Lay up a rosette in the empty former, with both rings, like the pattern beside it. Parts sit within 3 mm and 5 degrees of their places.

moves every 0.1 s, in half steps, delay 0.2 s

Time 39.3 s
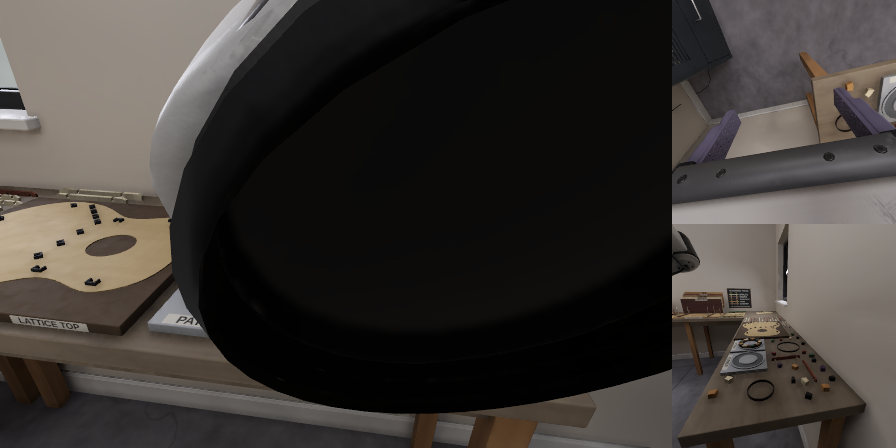C526 R593516292499600500401499513110e510481316

hold
B502501501
B507505503
B514509505
B522514508
B529519511
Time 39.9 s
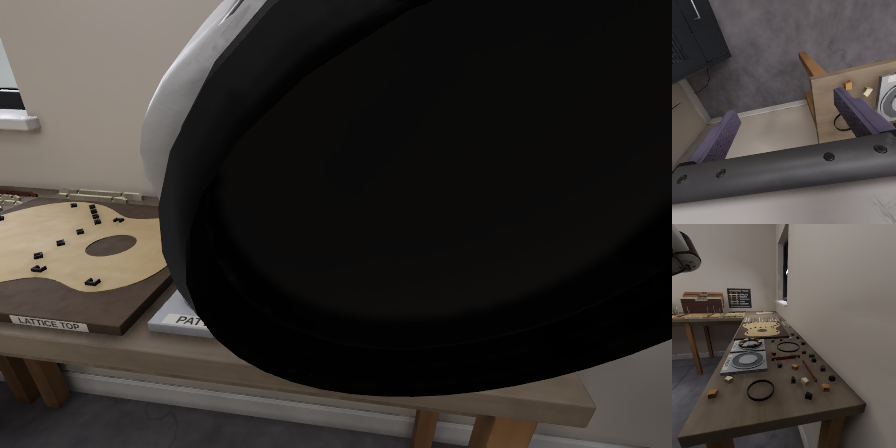C526 R591516294499600500401499513110e509481318

B535523513
B540526515
B545530517
B550533519
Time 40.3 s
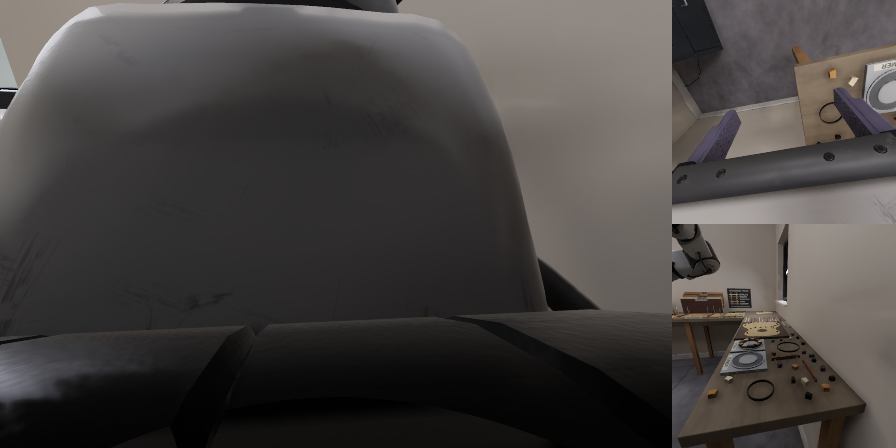C526 R581516311499600500400499509110e499481330

B553536520
B556537521
B558539522
B559539523
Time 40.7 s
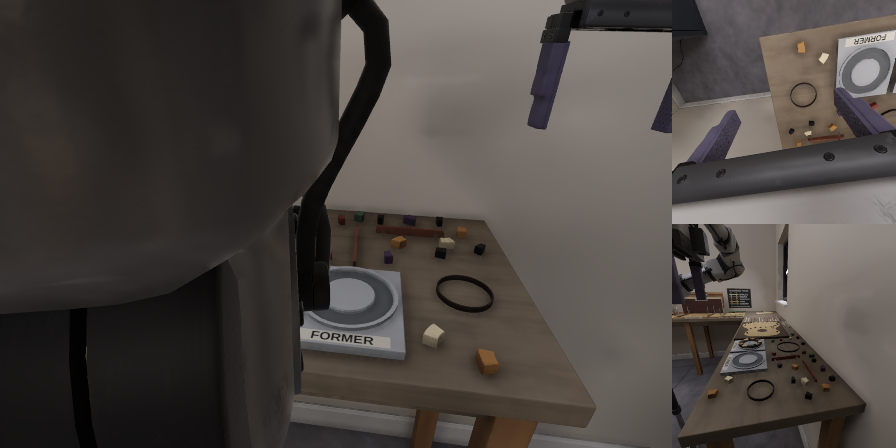C526 R561516339499600500400499504110e479481352

B559540523
B559539522
B557538521
B554536521
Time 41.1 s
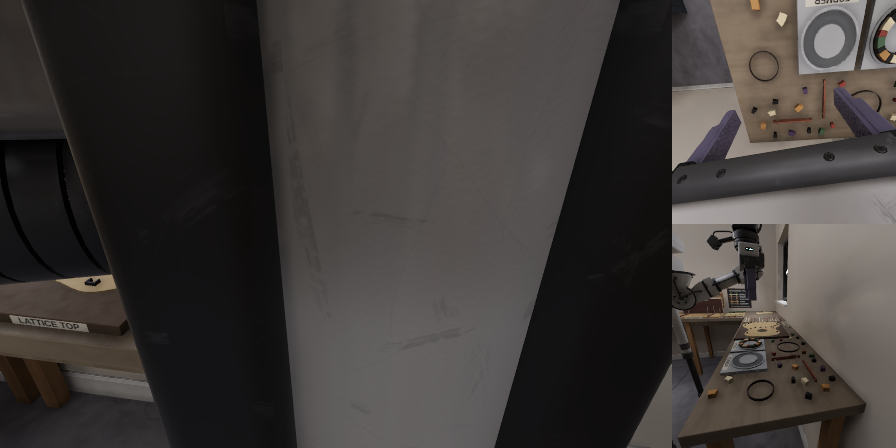C526 R536516370499600500400499497110e454482378

B551534520
B548532518
B543529516
B537525514
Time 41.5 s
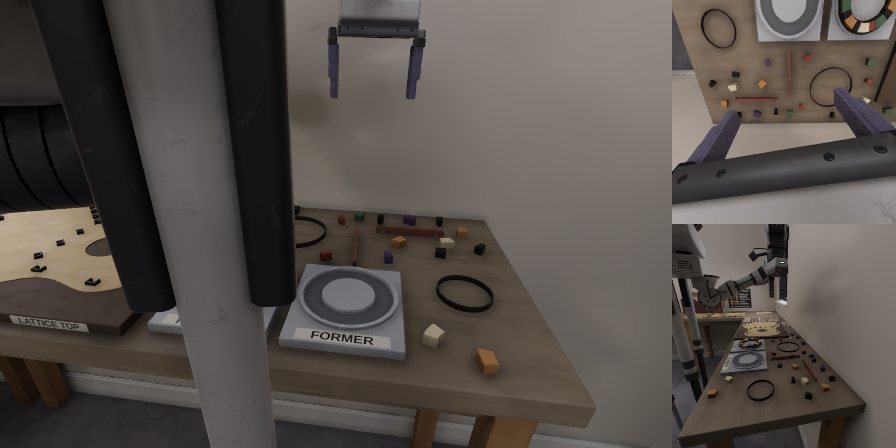C526 R511516397499600500400499491110e428482400

B531520512
B525516510
B518512507
B511507504
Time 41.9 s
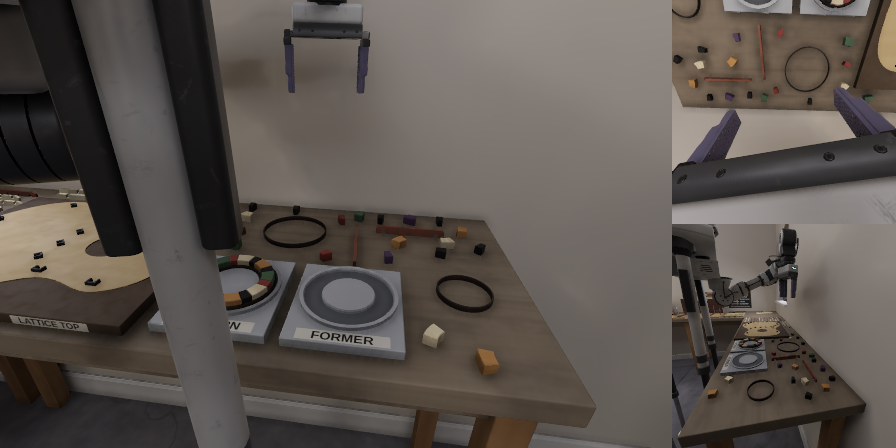C526 R494516414500600500401500487110e410482415

hold
hold
hold
hold
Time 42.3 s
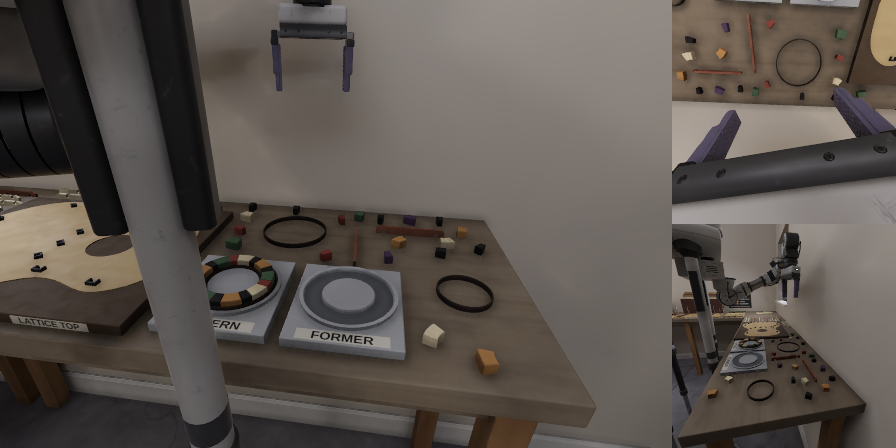C526 R490516418499600500401499486110e403482419

hold
hold
hold
R510502492500492500493
R523508483500482500500
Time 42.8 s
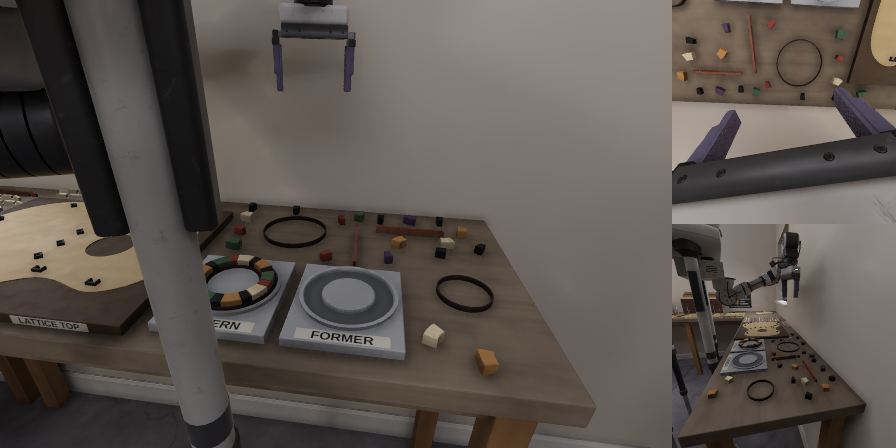C526 R490516418499600500401499486110e404481419

R544526466500468500500
R563546452500456500500
R579570440500446500500e577514516
R588584434500440500500e592528519
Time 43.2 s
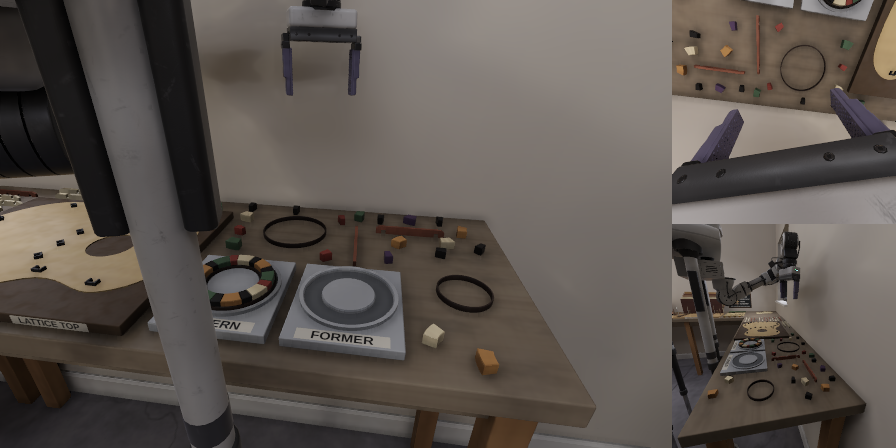C526 R495518414499600500404499473103e408480419

R592592431500438498500e600540518
R593592429500438498500e604544511
R593592429500438498500e608538499
R593592429500438498500
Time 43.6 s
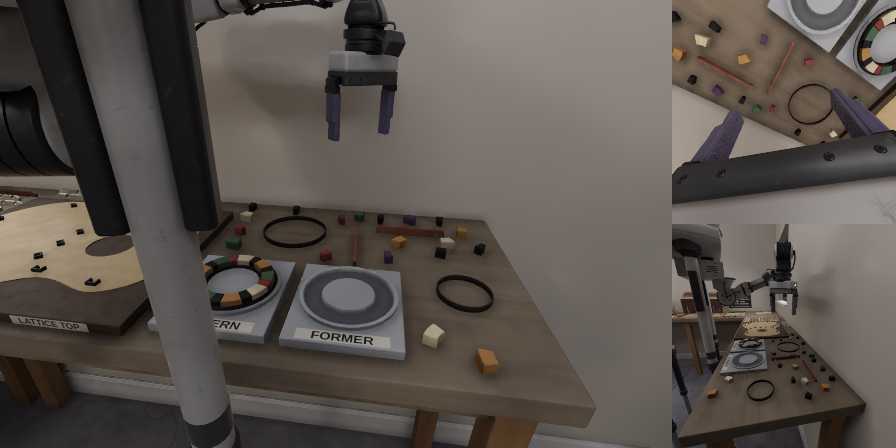C526 R513535401499600500424499435103e427484422

R593592429500438498500
R593592429500438498500
R592592431500438498500
R589592436500440498500
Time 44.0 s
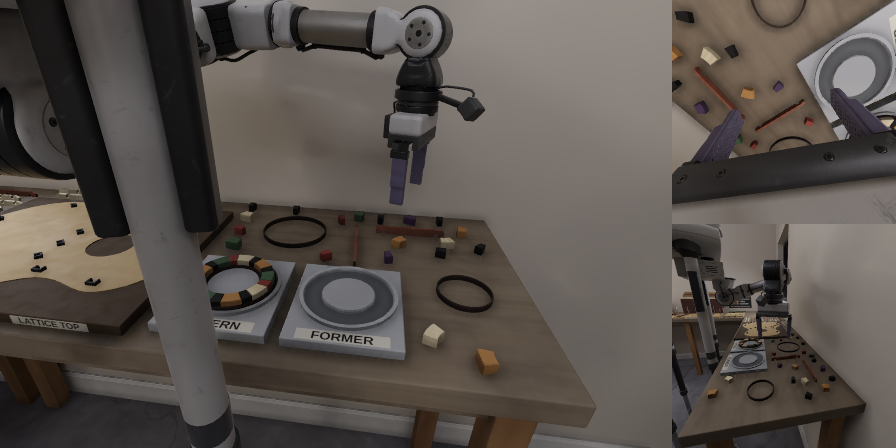C526 R533555385499600500460500408103e450491420

R573588448500448498500
R555580460500460498500
R532558479500476498500
R515536493
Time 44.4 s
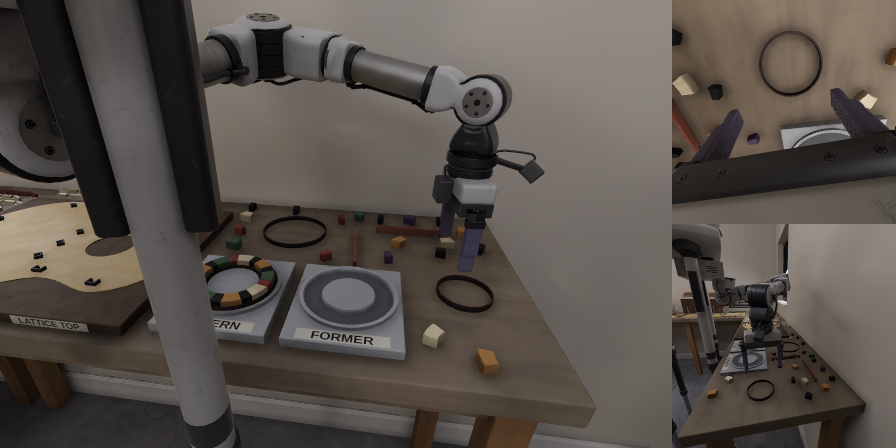C526 R551575372499600500502500400103e472499412

R506516499500498498500
hold
R500500500
hold
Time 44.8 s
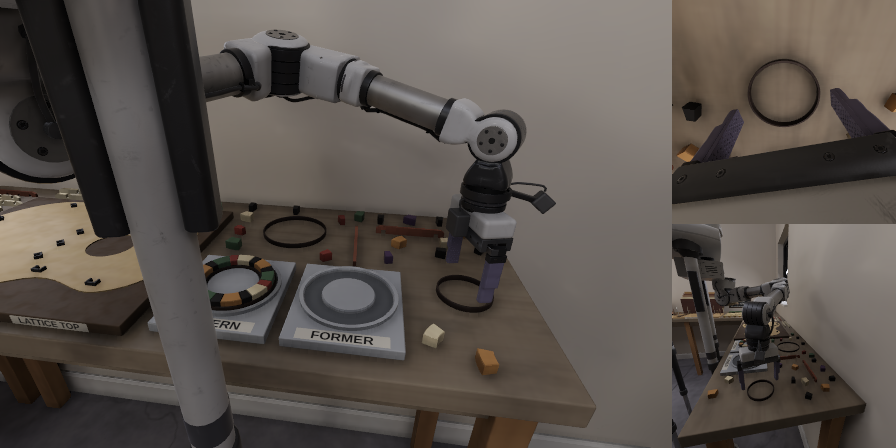C526 R555584369500600500512500401103e477504409

R500502500
R500512502
R498524500502498502500
R498528500
R500526500500500500479
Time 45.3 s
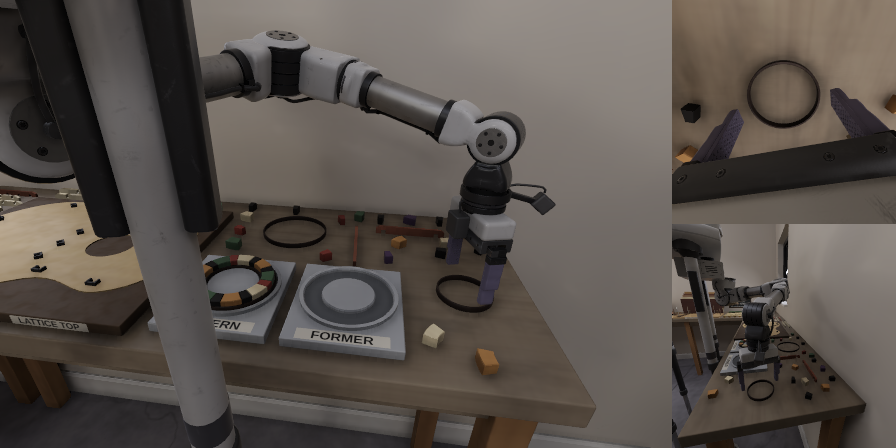C526 R555585369500600500512500401103e477504409

R500518500500500500500
R500508500
hold
hold
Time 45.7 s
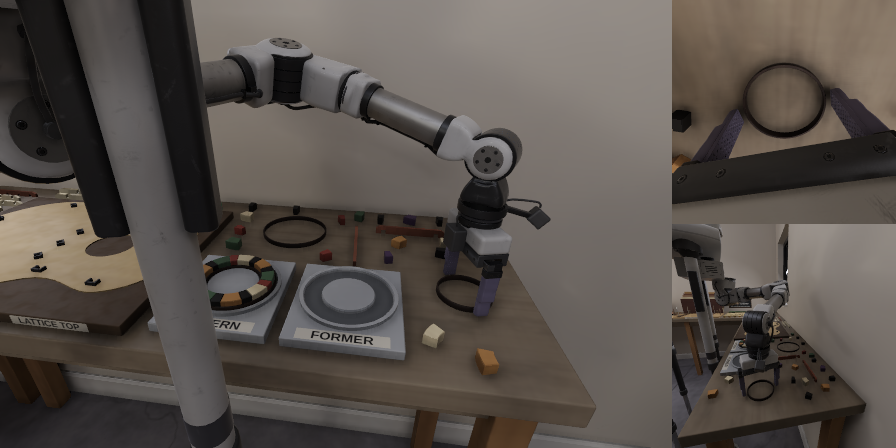C526 R555590369499600500513501401103e478507409

hold
hold
hold
R500482500
R494462499
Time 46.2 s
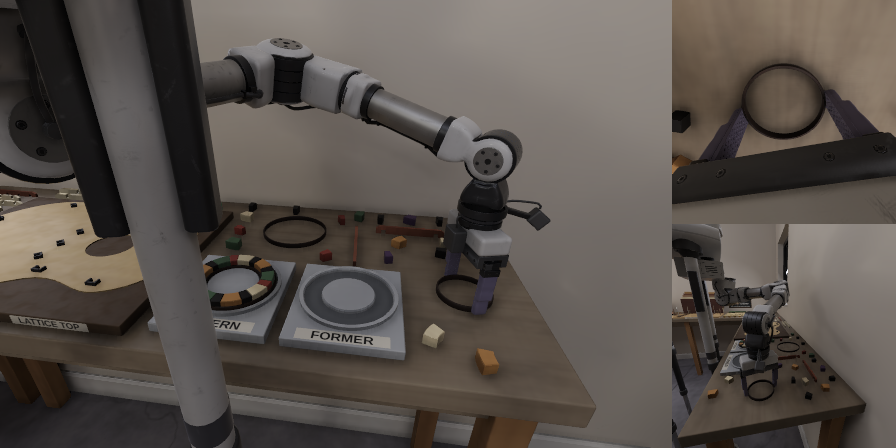C526 R555590369500600501513501401091e478507409

R475442497
R451432492
R426446489
R403474486
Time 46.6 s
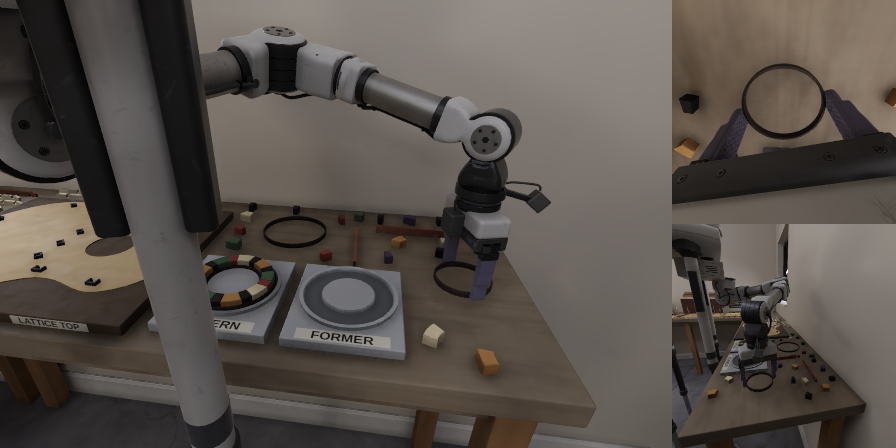C526 R551581368500600501513501401091e476503410

R389494487
R382500484
R382502484
R386506485
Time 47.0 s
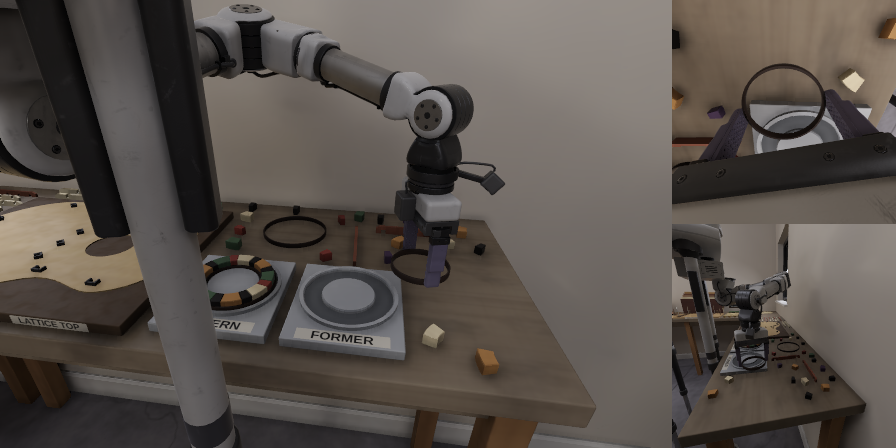C526 R531576365500600501513501401091e463495416

R405516487
R430528490500500502500e466508513
R460532494
R483528497
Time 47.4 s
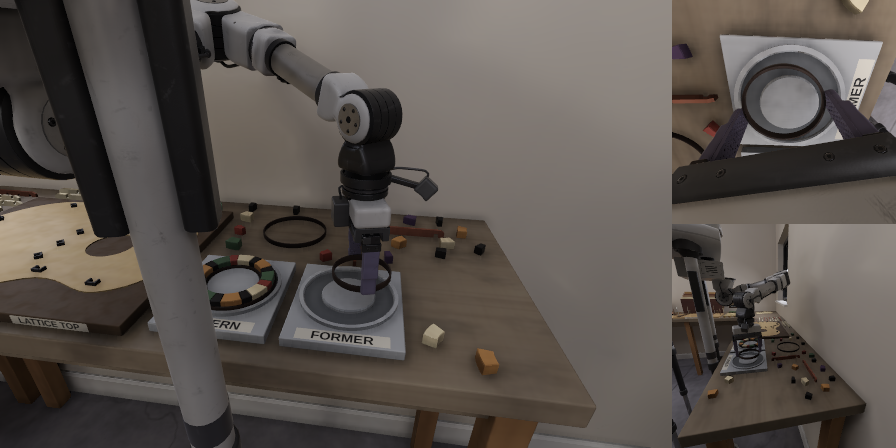C526 R509578362500600501513501401091e448491421

R494518499
hold
hold
hold
